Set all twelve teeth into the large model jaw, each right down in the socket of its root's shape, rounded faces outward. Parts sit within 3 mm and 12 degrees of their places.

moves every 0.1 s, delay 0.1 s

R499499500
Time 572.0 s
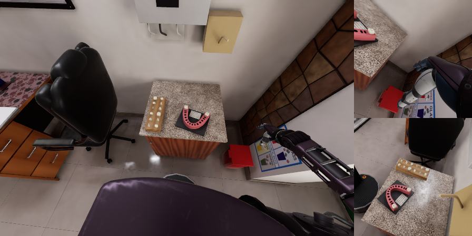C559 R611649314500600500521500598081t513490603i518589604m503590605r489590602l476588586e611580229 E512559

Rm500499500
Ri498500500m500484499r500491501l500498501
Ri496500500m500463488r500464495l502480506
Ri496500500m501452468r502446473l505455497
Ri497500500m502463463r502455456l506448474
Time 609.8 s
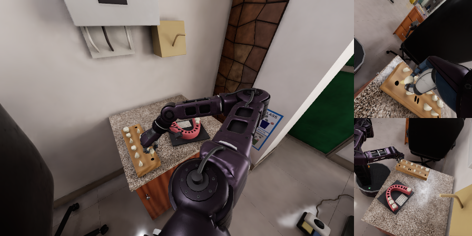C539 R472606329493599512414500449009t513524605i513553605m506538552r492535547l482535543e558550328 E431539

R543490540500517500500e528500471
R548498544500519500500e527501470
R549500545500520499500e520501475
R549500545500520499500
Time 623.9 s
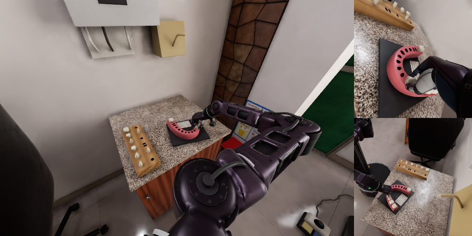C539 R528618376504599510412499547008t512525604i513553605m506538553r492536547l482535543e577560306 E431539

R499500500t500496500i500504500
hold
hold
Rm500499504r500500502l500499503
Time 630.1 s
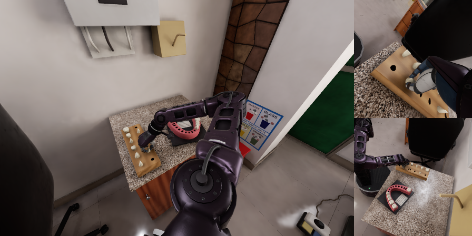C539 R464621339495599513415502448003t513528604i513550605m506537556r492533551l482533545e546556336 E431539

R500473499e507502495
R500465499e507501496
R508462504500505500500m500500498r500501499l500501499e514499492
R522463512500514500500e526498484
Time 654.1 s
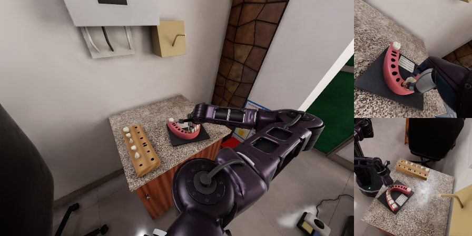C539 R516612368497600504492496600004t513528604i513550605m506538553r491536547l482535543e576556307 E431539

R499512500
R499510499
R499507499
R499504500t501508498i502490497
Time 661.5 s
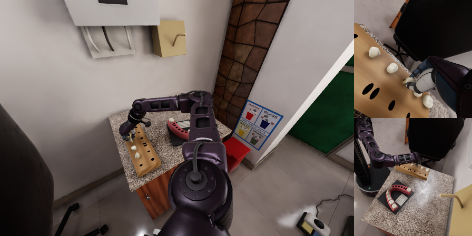C539 R439616353495599513415503447003t513528604i513551605m505538555r492533550l482533544e522560344 E431539

R514461502500513500500
R528465505500527500500
R541477508500538500500m500500498r500501499l500501499
R548490509500544500500e551492482
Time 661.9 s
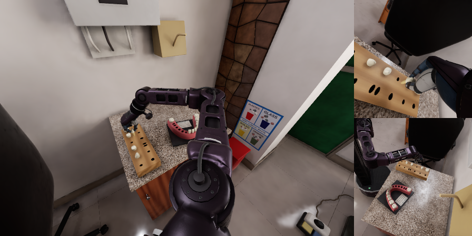C539 R446602354498599514405503469003t513528604i513551605m505538554r492534548l482534544e530556343 E431539

R550498509500547500500e548494478
R550500510500549500500e544495477
R550500510500549500500r499501499l500501500e536495478
R549500511500548500500e530497480
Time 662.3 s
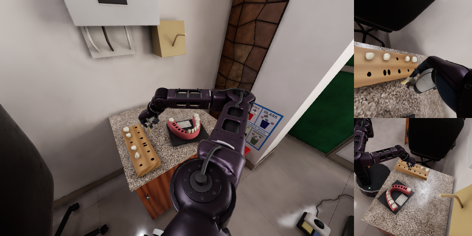C539 R467601359507599513406503534003t513528604i513551605m505538552r492535547l482535543e549554334 E431539

R549500511500548500500
R550500511499548500500e519491484
R551500511499548500500e513479486
R551500512500548499500e508470489
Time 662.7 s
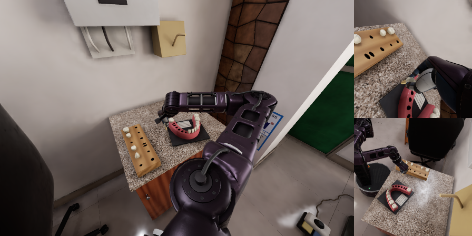C539 R487601363512599505447502585003t513528604i513551605m505538552r491536547l482535543e560551327 E431539

R550500511500548499500e500464492
R546501511500545499500e495463495
R537504509500536499500e491469498
R526506506500526499500e490477501
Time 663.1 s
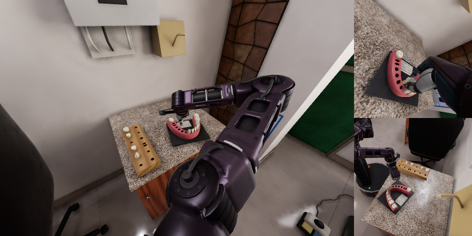C539 R507601368513599497507502600003t513528604i513551605m505538552r491536547l482535543e561538323 E431539

R513505503500514499500e493488502
R504502500e497494501
hold
hold
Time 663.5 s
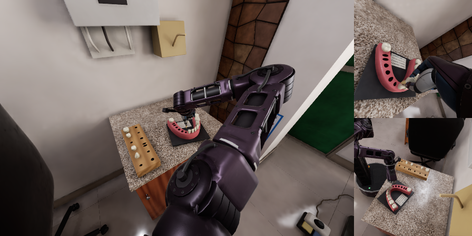C539 R512603369513599495524502597003t513528604i513551605m505538552r491536547l482535543e559532323 E431539

hold
hold
hold
R498500500
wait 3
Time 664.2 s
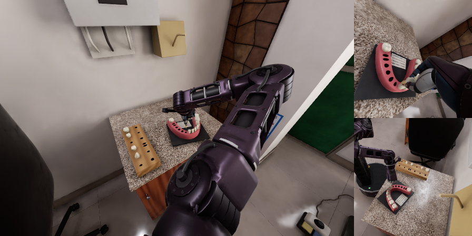C539 R512603369513599494524502597003t513528604i513551605m505538552r491536547l482535543e558532323 E431539

R499507498502500501500e498497501
R499515498504500502500e494495503
R500518498504500501500e491494505
R500516499e490494506
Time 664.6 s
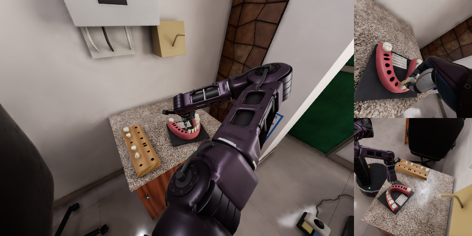C539 R512606369512599497524500597003t513528604i513551605m505538552r491536547l482535543e557531324 E431539

R500515499e492498506
R499515499
R499514499
R499513499
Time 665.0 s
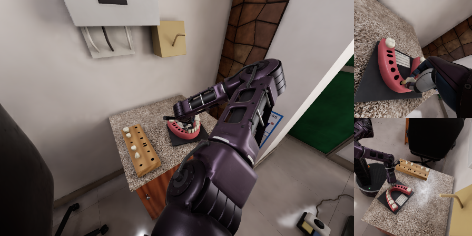C539 R512612368512599499524498597003t513528604i513551605m505538552r491536547l482535543e554530326 E431539

R499512499
R499510499
R499507500
R499504500t500509497i501490497
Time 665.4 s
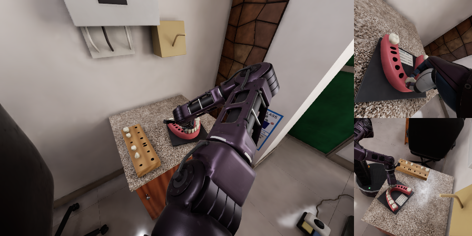C539 R512617368512599499524498597003t513528604i513551605m505538552r491536547l482535543e552533328 E431539

Rt500503499i500497499
Rt500499500i500501500
Rt501497500i500503500
Rt501496500i500504500
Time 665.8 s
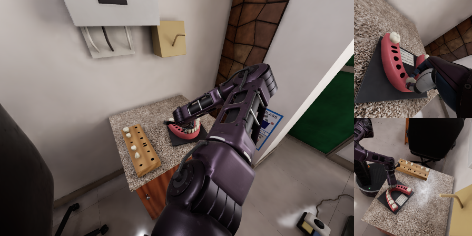C539 R512618369512599499524498597006t512527605i513552605m505538552r491536547l482535543e552533329 E431539

R500500499t500497500
Rm500500501r500500501l500500501
Rt500499500m500499505r500500503l500498502
Rt500499500r500499503l501497503
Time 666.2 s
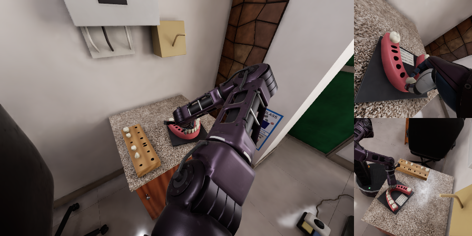C539 R512619368512599499524498597010t513523605i513556605m505538553r491535547l481535543e552533328 E431539

Rr500499505l500499503
Rm500498504l500500502
Rr500500503l500500502
Rm500499503
